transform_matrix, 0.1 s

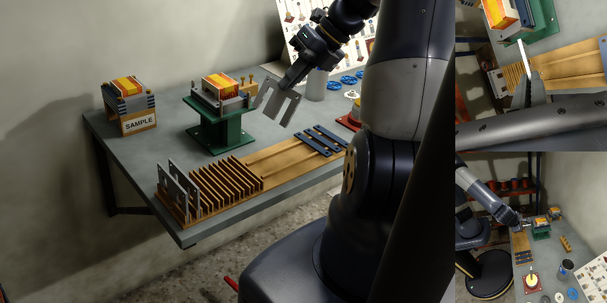R 428 -146 184, 32 48 -82, 0 -86 -51, 5. Base. Camera -153 405 566, 67 -47 -58, -56 -83 1
matrix: 0.947 -0.001 0.321 0.428 -0.164 -0.861 0.482 -0.146 0.276 -0.509 -0.815 0.184; gripper: 0.005
base: 0.000 0.000 0.000

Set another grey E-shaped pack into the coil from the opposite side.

matrix: 0.947 0.000 0.322 0.455 -0.203 -0.776 0.597 -0.181 0.249 -0.631 -0.734 0.188; gripper: 0.000
